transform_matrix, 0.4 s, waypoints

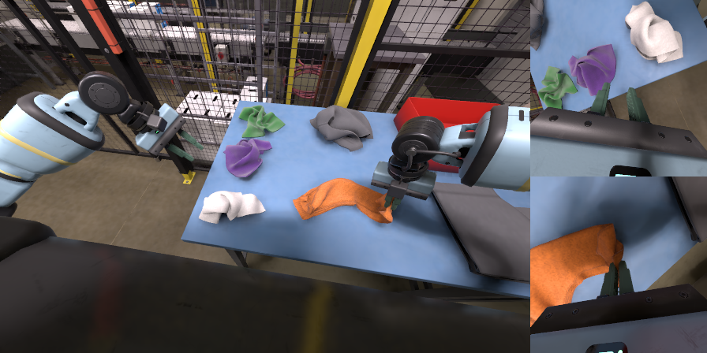R 453 -299 65, -15 -26 -95, -45 -84 30, 4. L 495 258 142, 16 -49 -86, -71 55 -44, 31. Base. Head 8 54. Camera 184 10 503, 57 9 -81, 15 -99 0
right matrix: 0.878 -0.455 -0.148 0.453 -0.478 -0.839 -0.258 -0.299 -0.007 0.298 -0.955 0.065; gripper: 0.004
left matrix: -0.687 -0.709 0.156 0.495 -0.678 0.551 -0.487 0.258 0.260 -0.440 -0.860 0.142; gripper: 0.031
base: 0.000 0.000 0.000
head: 0.148 0.951

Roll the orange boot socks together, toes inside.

right matrix: 0.877 -0.412 -0.247 0.458 -0.480 -0.760 -0.438 -0.289 -0.008 0.503 -0.864 0.067; gripper: 0.000
left matrix: -0.687 -0.709 0.155 0.495 -0.678 0.550 -0.487 0.259 0.260 -0.440 -0.859 0.142
head: 0.145 0.951
